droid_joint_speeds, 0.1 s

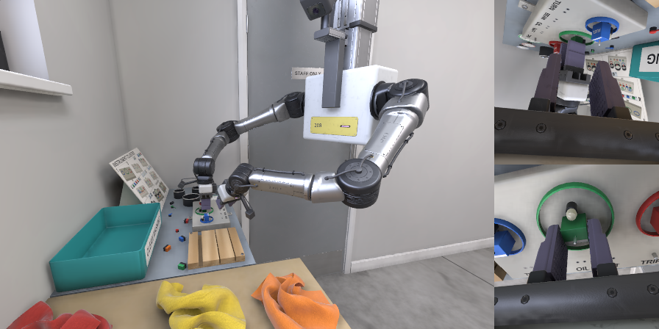R joints 59 50 -86 92 68 -70 -112, 509 -312 906, 2 -1 -100, -40 -92 0, 25. L joints 53 8 -75 77 76 -50 146, 507 -151 971, -1 -71 -71, 100 -1 0, 33. Torso joints 472. Base. Camera 900 532 1292, -58 -79 -22, -81 59 -1

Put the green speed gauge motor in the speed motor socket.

[0.00, 0.00, 0.00, 0.00, 0.00, 0.00, 0.00, 0.65, 0.00, 0.00, 0.00, 0.00, 0.00, 0.00, 0.00, 0.65, 0.000, 0.000, 0.000, 0.00]
